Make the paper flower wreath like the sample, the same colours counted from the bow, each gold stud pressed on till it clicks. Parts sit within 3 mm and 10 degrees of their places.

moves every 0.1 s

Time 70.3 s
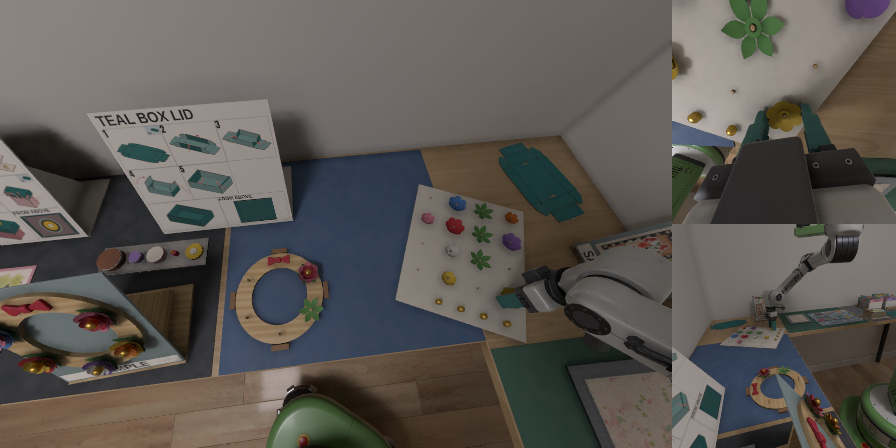C566 R606646263500600500594500534047e622541192 E529566

R500500500
hold
hold
R500500500501500500497
R500500500501500500496
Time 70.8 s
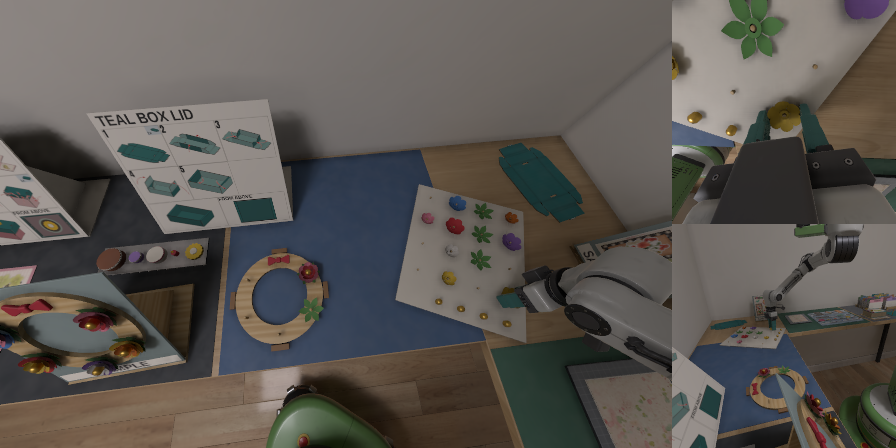C566 R606646263500600500594500534044e622541192 E529566

hold
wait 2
R500500500500500500497
R500500500500500500496
R500500500500500500509
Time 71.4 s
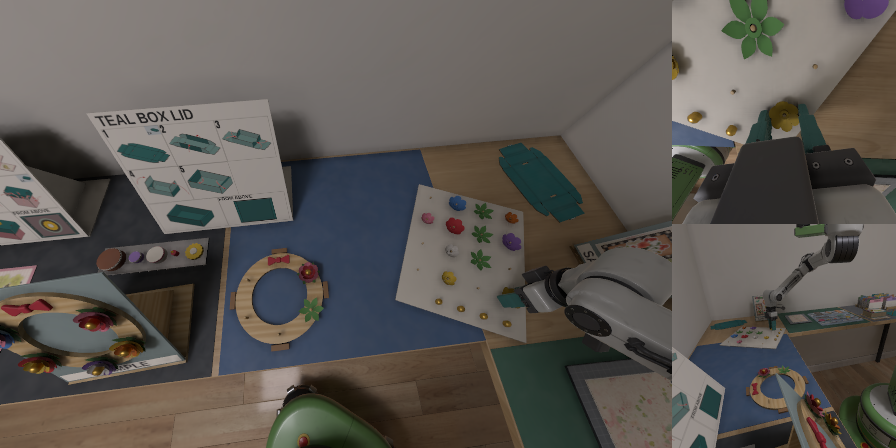C566 R606646263500600500594500534040e622541192 E529566

R500500500500500500497
hold
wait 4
R500497500
R499493500500500500497
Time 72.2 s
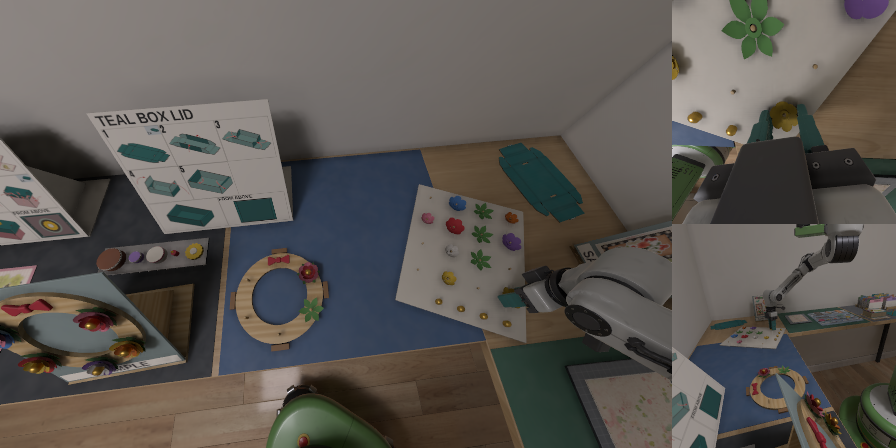C566 R606645263500600500594500534037e622541191 E529566

R498485500500501500496
R493480500500502500509
R480480500500502500497
R466483500499502500496e500494507
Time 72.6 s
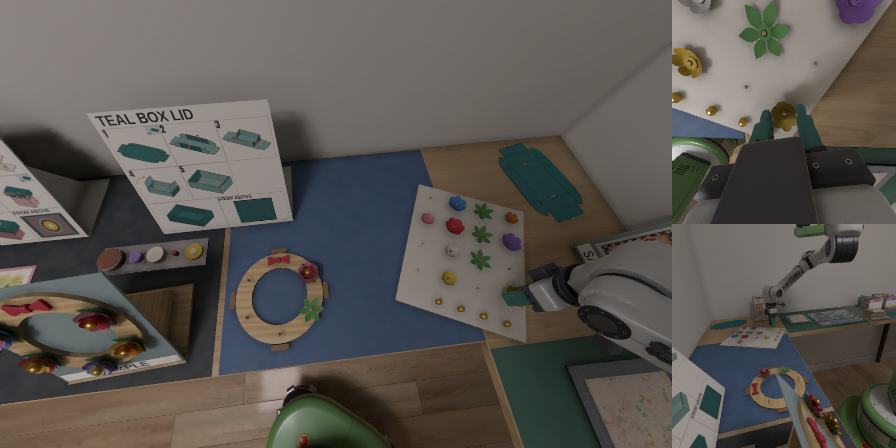C566 R602638263500600500595500532035e623537191 E529566

R454487500499502500509e499500512
R448492500500503500500e498505516
R446497501500503500497
R445499501500503500496
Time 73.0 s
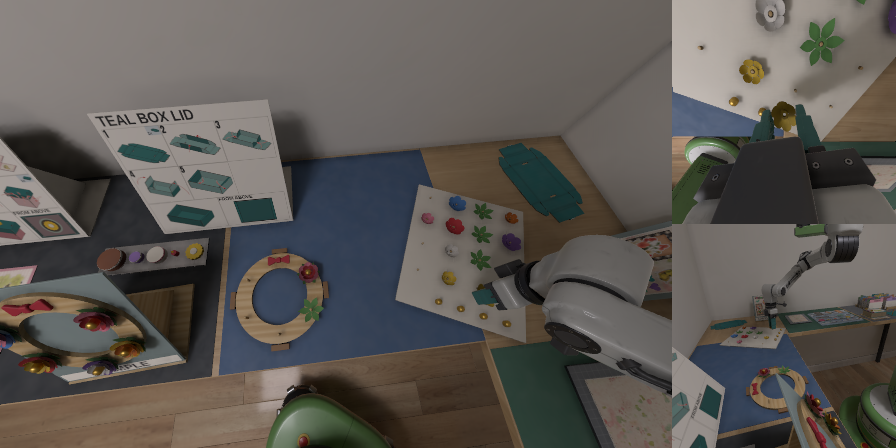C566 R582635264500600500596500529033e622539197 E529566

R445500501500503500509
R445500500500503501500
R445500500500502501500
R446499501500502500509e485522535
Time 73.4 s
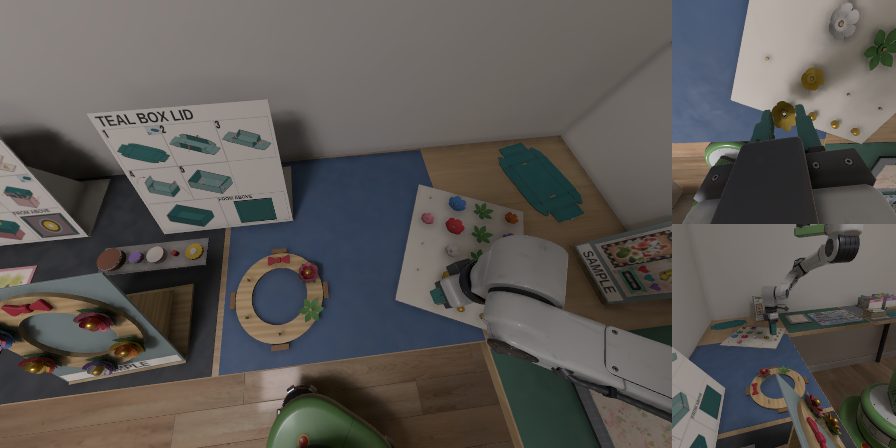C566 R558635264500600500597500525033e618549209 E529566

R445500500500503500500e482521538
R445500499500503500500
R445500498500502501500
R446500497500502501500
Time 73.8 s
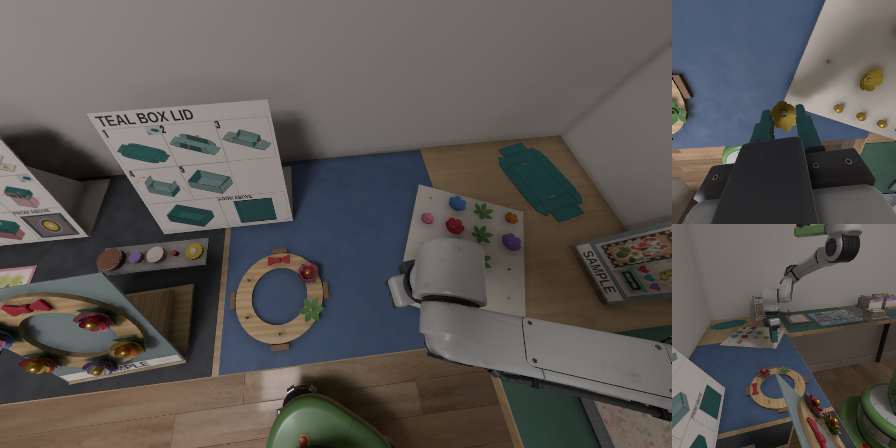C566 R535635264500600500598500521034e609559225 E529566

R446500496500503500500
R446499494500503500500e464523536
R446500493500503500500e461521535
R447500492500503500500e458521532
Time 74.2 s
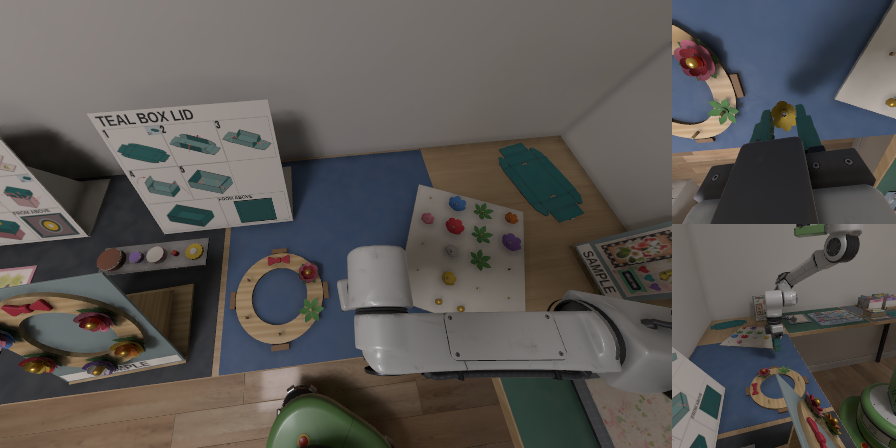C566 R512635262500600500599500517033e594569241 E529566

R449501491500502500500
R453502491501502501500
R461504492500503501500
R470506494500503500500
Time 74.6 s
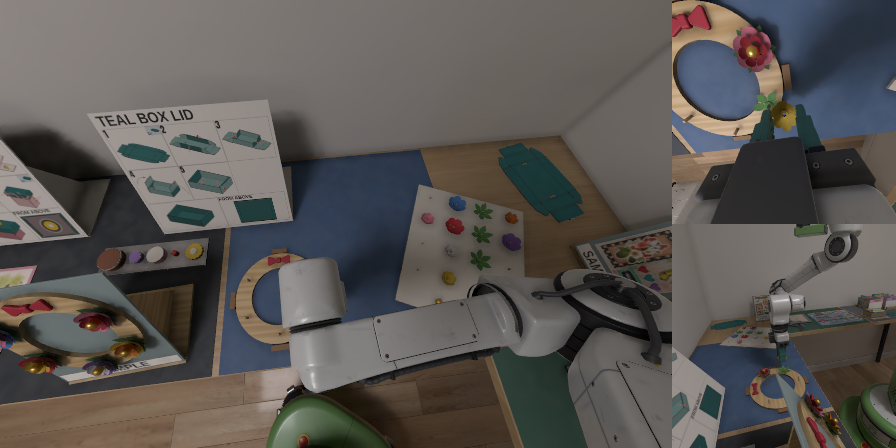C566 R492636259500600500599500513033e577578250 E529566

R482508496500502500500
R491508499
R497507500500501500500
R499504500
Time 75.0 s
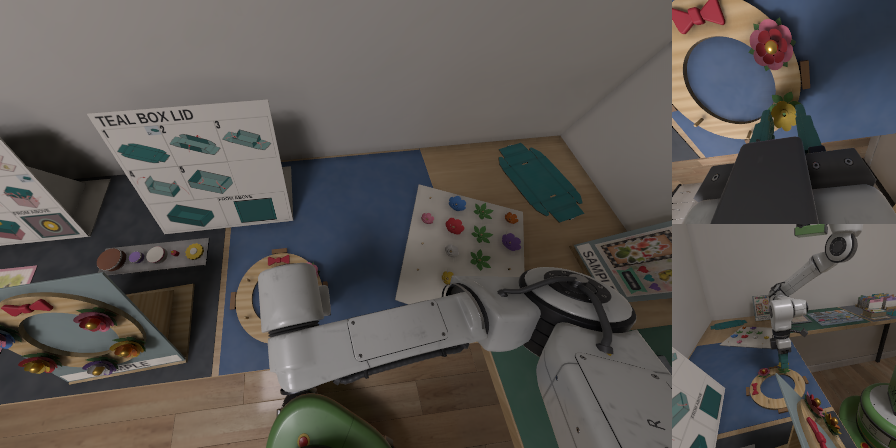C566 R487639258500600500599500511033e572581251 E529566

hold
R501500500
hold
hold
R500500500
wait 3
R500501500500501500500
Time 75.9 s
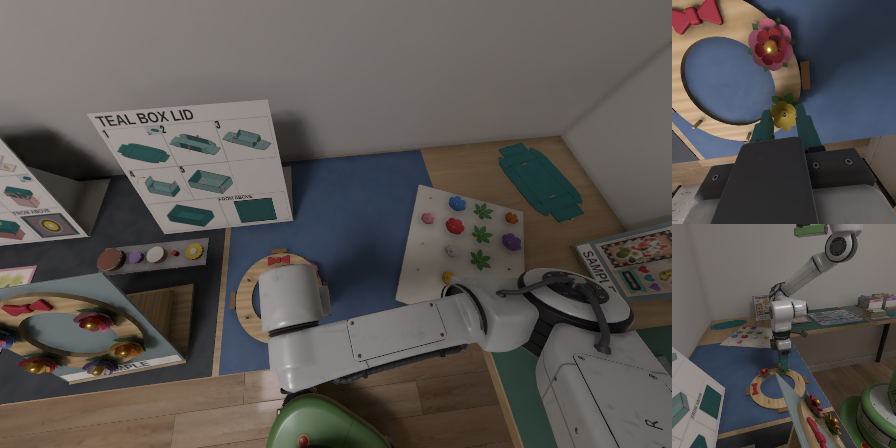C566 R487640258500600500599500510033e572581251 E529566

R500502500
R500503500
R500503499
R500504499
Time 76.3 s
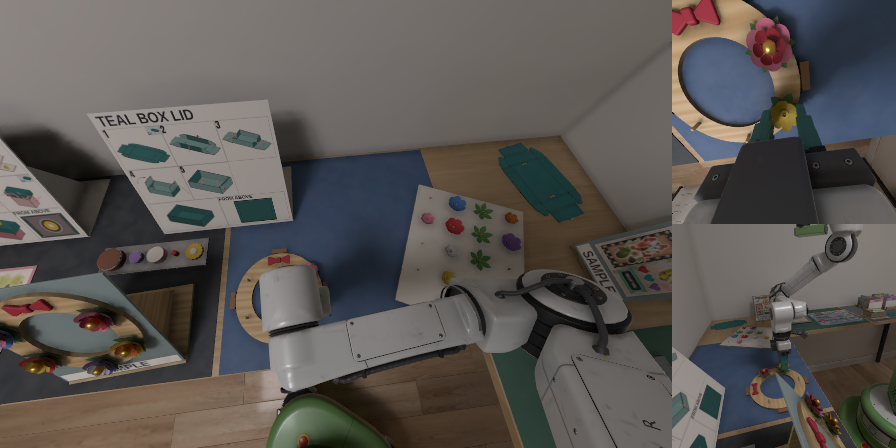C566 R487640258501600500600499509035e572582251 E529566

R500507500e501500500
R500508500500500501509e501500500
R500506500500500500509
R500504500500500500509
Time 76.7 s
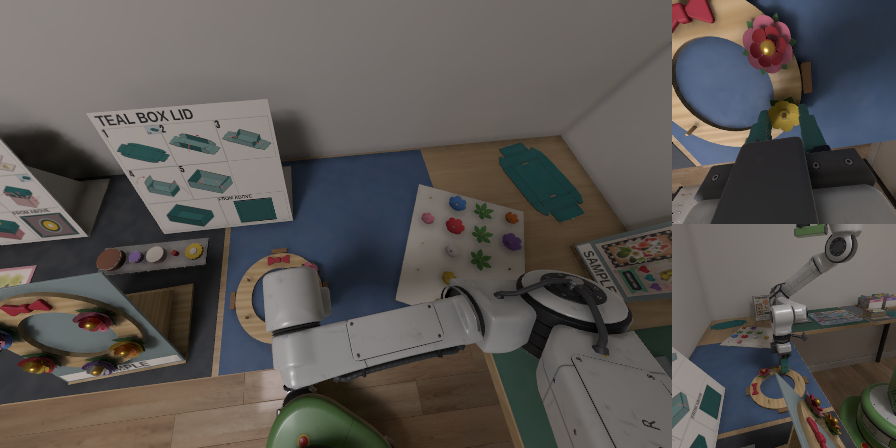C566 R487643258500600500600500509041e572582251 E529566

R500502500500500500509
R500500500500500500509
R500499500500500500509
hold
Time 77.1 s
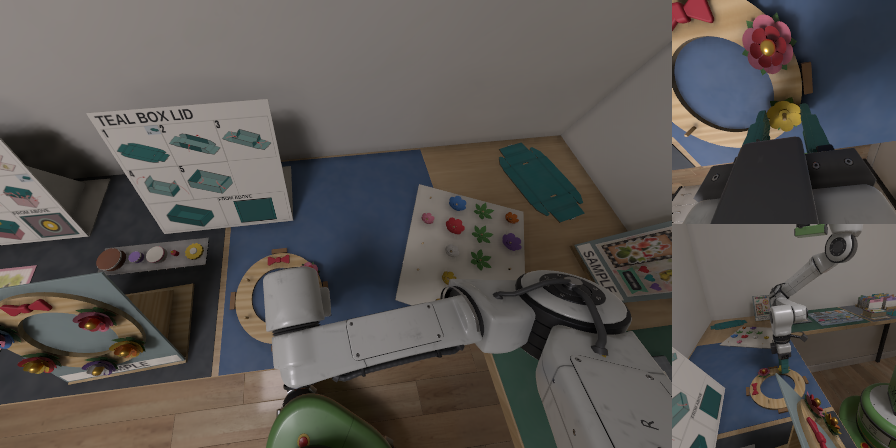C566 R487643258500600500600500509046e572582250 E529566

R500500500500500500509
hold
hold
R500499500500500500509
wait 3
R500500499500500500510
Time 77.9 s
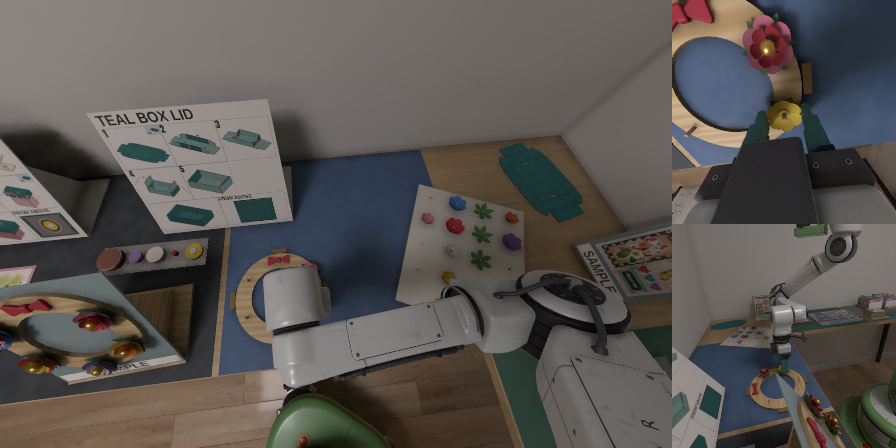C566 R487643258500600500600500509047e572582250 E529566

R500500499500500500508
R500500500
hold
hold
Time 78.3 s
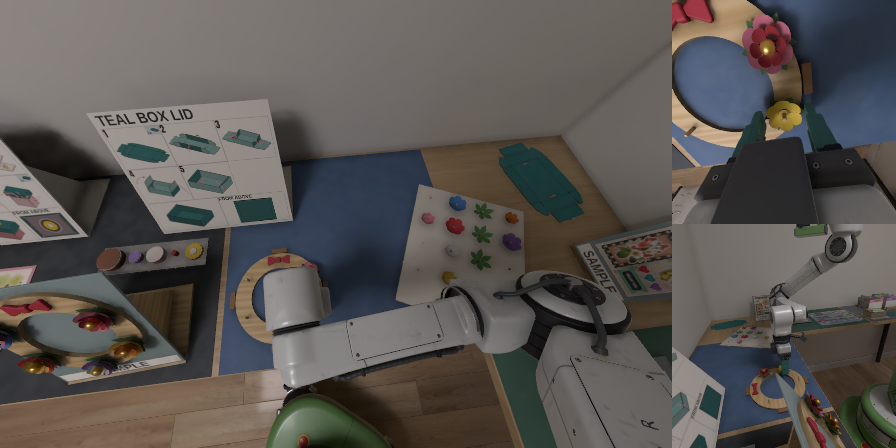C566 R487644258500600500600500509055e572582250 E529566

hold
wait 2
R501492500500500500497
R504485501
R515484506500501500497
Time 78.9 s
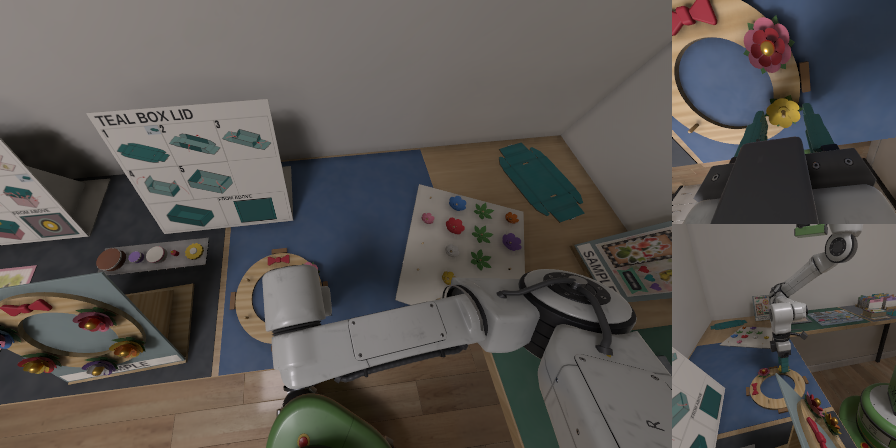C566 R488641258500600500600500509052e573581251 E529566

R526488512
R538492517500501500497
R546494519e539478483
R551497521500501500497e540476479
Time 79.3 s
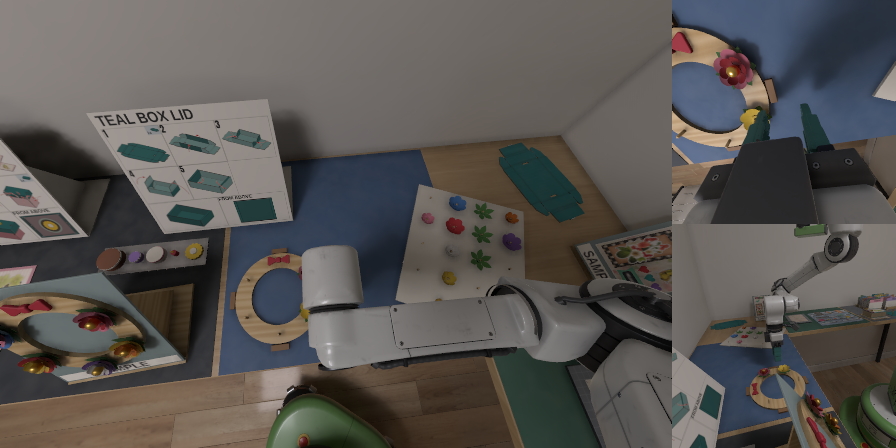C566 R503637265500600500600500508046e586574245 E529566

R552499522e537478477
R552500523500501500500e533480476
R552499523
R553499523500501500500
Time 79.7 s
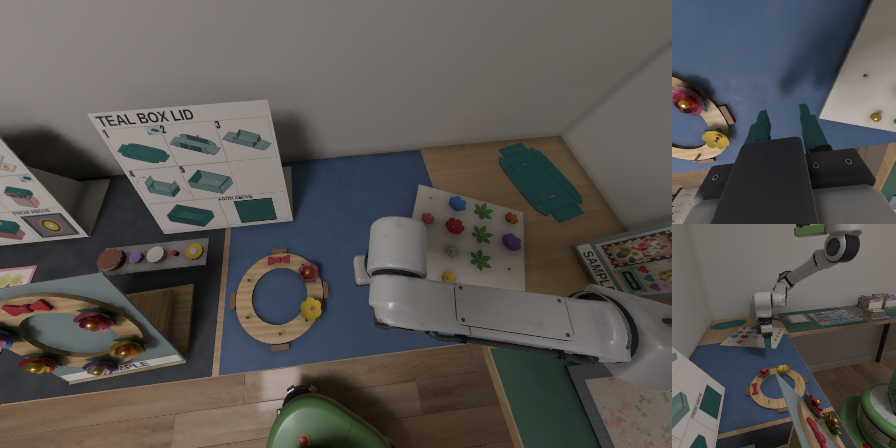C566 R525637274500600500600500507043e601566235 E529566

R553500523
R553500523500501499500
R553499523e516482484
R552499523501501500500e514482486
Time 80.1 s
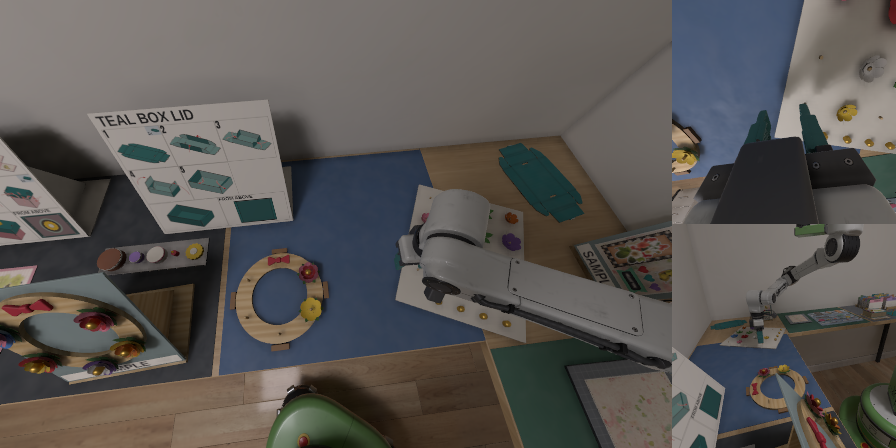C566 R548637284500600500600500506043e609559226 E529566

R552500522
R552500522500501500500
R553499523
R553499523500501500500
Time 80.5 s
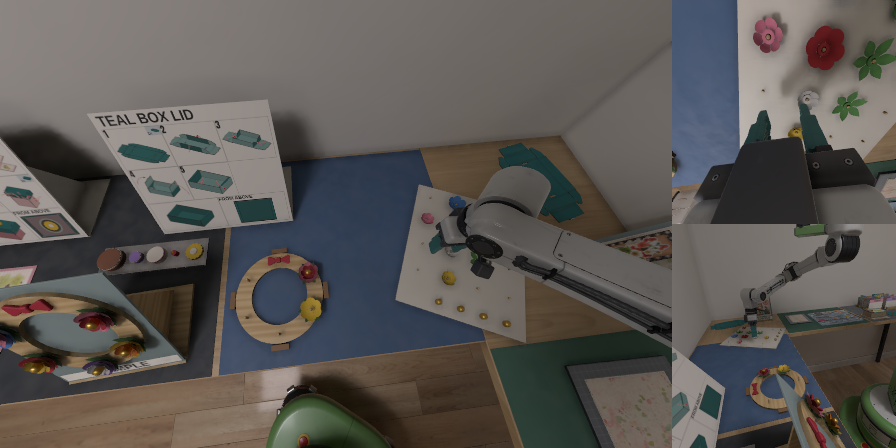C566 R570637293499600500600501505043e613553222 E529566

R553500522e502490502
R552500523500501499500
R552499523
R552500522501501500500
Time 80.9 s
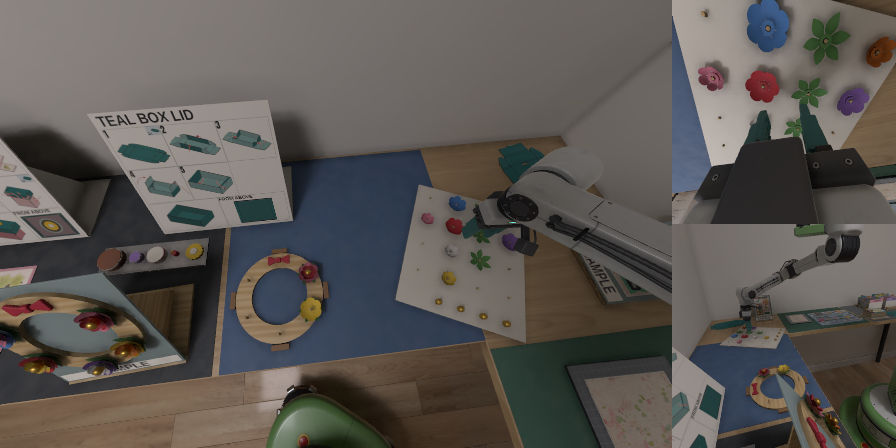C566 R593637302500600499600500503043e613550223 E529566

R552500522501502500500
R549501522e492499517
R546502520e490498521
R538504517500501499500
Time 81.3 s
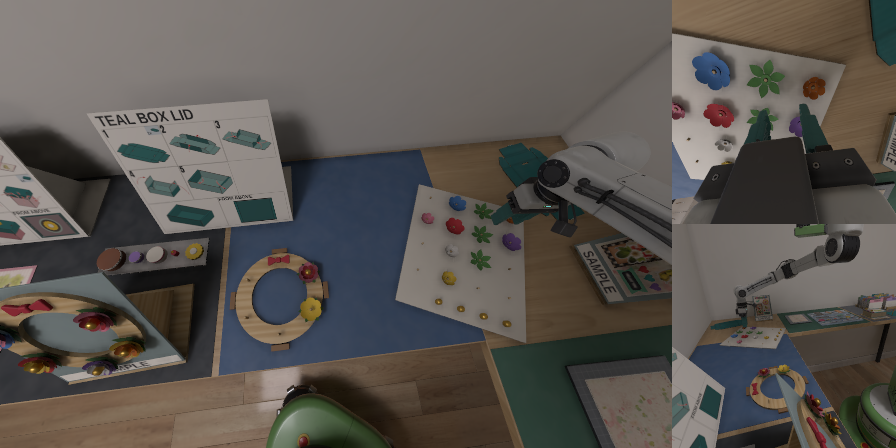C566 R614637311499600500600501502043e610550230 E529566

R529505513
R519507508
R511508504
R504507502
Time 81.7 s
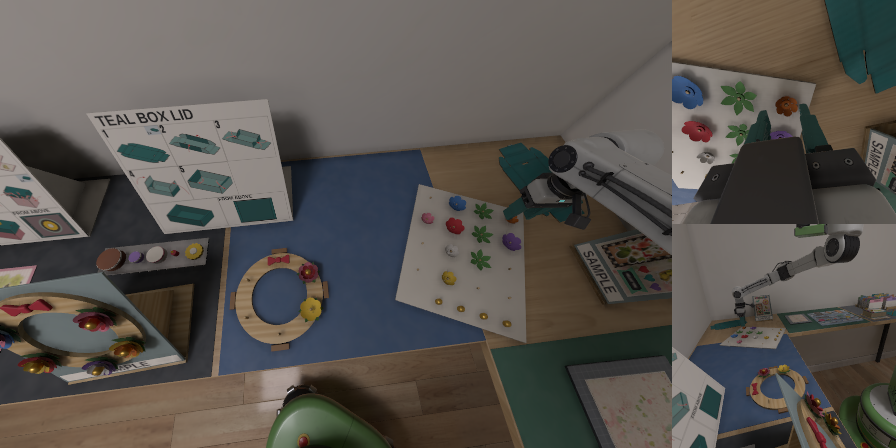C566 R624640315500600500600500501043e605553236 E529566

R501504501
hold
hold
hold
hold
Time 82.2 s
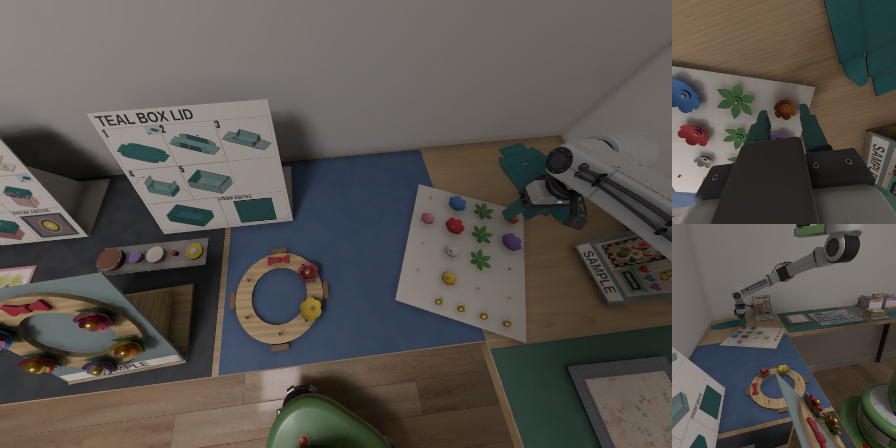C566 R624641315500600500600500501043e605554236 E529566

hold
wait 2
R501506500500502500500
R502512501500503500500
R501512501
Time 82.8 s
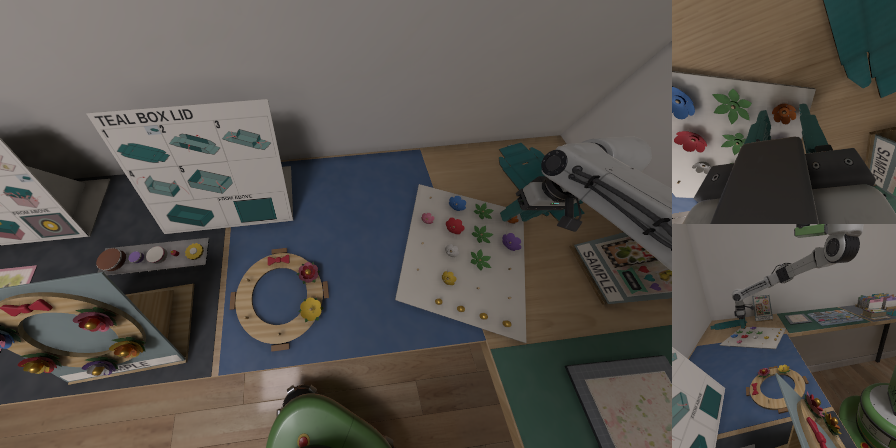C566 R624644315500600500600500498043e603555237 E529566

R500506500
hold
R500500500
R500500500500500500497
hold
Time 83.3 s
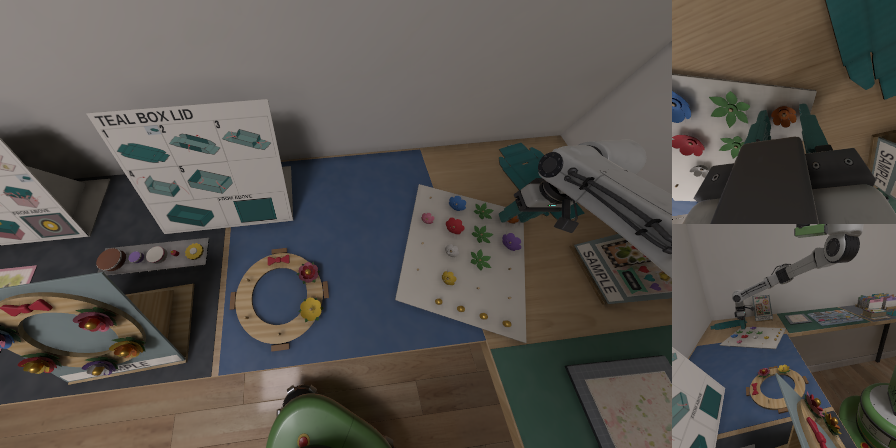C566 R624646315500600500600500498043e603556238 E529566

hold
R500499500500500500497
hold
R500500500500500500497
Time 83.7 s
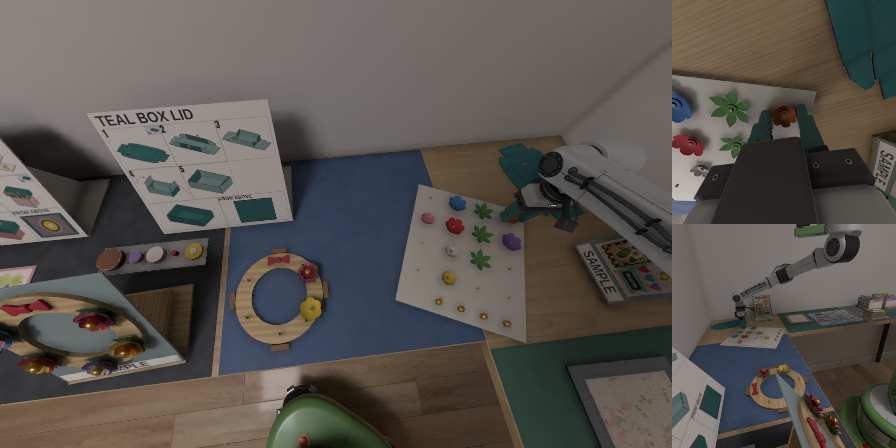C566 R624646315500600500600500498035e603556238 E529566

hold
R499500499500500500497
R500499499
hold
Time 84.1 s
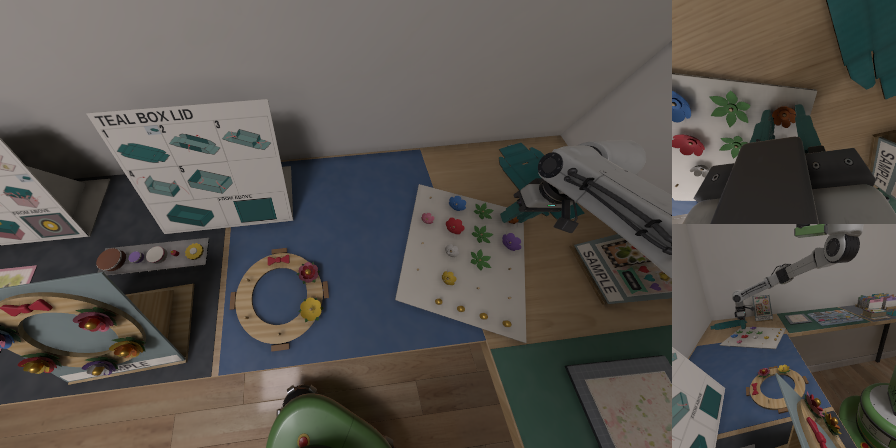C566 R624646315500600500600500498032e603556238 E529566

R500499500500500500497
hold
hold
hold
R500500500500500500497
